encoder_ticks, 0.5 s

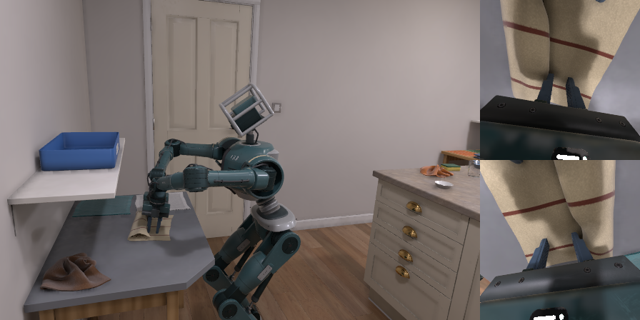R joints 93 27 -104 100 86 -76 -5, 457 -82 776, 8 0 -100, 98 -19 8, 45. L joints 99 20 -112 97 88 -67 -24, 474 45 777, 15 -3 -99, -97 19 -15, 25. Torso joints 265. Base. Camera 565 1397 1426, -32 -92 -24, -95 32 4
3107,2359,864,3190,3026,1185,1987,45,3180,2274,770,3148,3054,1291,1772,25,265,0,0,2048

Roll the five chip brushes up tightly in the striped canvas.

3103,2357,867,3169,3039,1182,1966,52,3172,2248,771,3075,3123,1270,1705,42,264,0,0,2048
